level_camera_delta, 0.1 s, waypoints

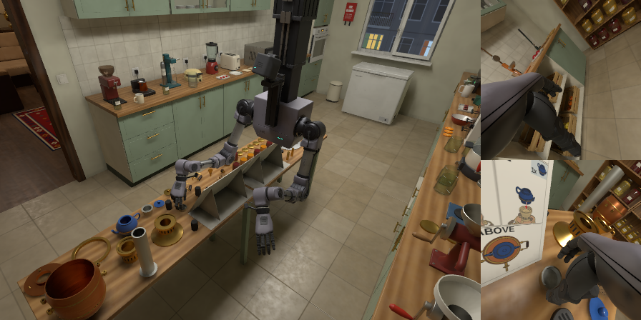R -303 1067 1123, 0 100 0, -17 0 -99, 65, tips 15 7 124, 24 86 125, 5 87 125, -11 40 66, -27 38 60. L 137 979 780, 17 97 -19, 11 17 98, 96, tips 15 12 123, 26 -105 124, 5 -106 125, -16 -106 122, -40 -102 103. Base. Camera 1117, 2 55 83, 100 -4 0

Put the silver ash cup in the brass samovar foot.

R500509500500501500501t500500499i500499500m500500500r500500500l500500500 L500501501500501501500
